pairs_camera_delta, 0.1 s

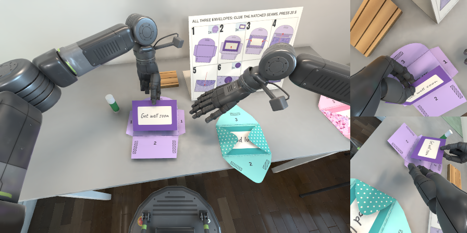R 166 -5 504, 17 52 83, -98 8 16, 30, tips 56 103 75, 27 144 97, 4 153 102, -18 145 97, -40 123 85. L -75 -55 517, 0 99 11, -3 11 -99, 0, tips 15 -40 124, 24 -52 125, 6 -51 124, -11 -43 56, -22 -42 51. Base. Head 0 49. Camera 493, 0 -53 -85

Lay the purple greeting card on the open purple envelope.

R: position x=+0 y=+0 z=+0 grip=-1 thumb thumb_x=+0 thumb_y=+0 thumb_z=+1 middle middle_x=+0 middle_y=+0 middle_z=+0 ring ring_x=+0 ring_y=+0 ring_z=+0 little little_x=+0 little_y=+0 little_z=+0 | L: position x=+0 y=+10 z=+23 rotation rx=-6.6 ry=-0.7 rz=-0.1 thumb thumb_x=+1 thumb_y=-9 thumb_z=-3 index index_x=-1 index_y=+5 index_z=-2 middle middle_x=+0 middle_y=+4 middle_z=-2 ring ring_x=+0 ring_y=+0 ring_z=+0 little little_x=+0 little_y=+0 little_z=+0 | base forward=+0 left=+0 turn_left=+0.0
